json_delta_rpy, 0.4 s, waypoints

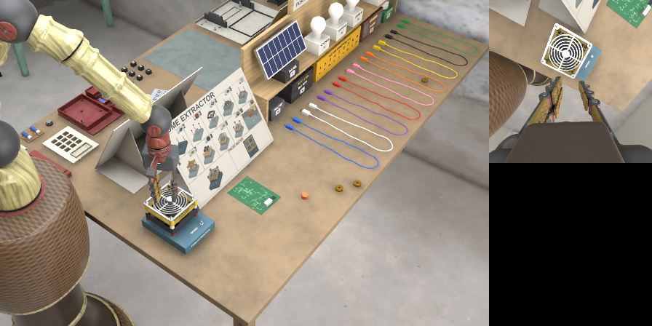R 270 -372 1017, 0 0 -100, 42 -91 0, 36. Base. Camera -600 -1227 2323, 59 40 -70, 55 -83 0

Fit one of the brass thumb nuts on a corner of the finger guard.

{"arm": {"position": {"x": 88.7, "y": 56.2, "z": 98.2}, "rotation": {"roll": -0.3, "pitch": 0.1, "yaw": 9.4}, "grip": 0.30}}
